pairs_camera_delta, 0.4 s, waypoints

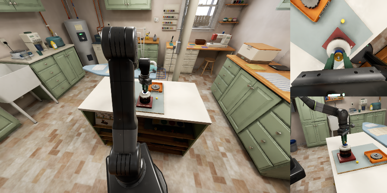R -1 -58 813, 0 74 67, 63 52 -58, 27. Camera 669, 0 -74 -67

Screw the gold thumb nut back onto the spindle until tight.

position x=-1 y=+1 z=+1 rotation rx=+0.0 ry=+38.5 rz=+34.7 grip=-27
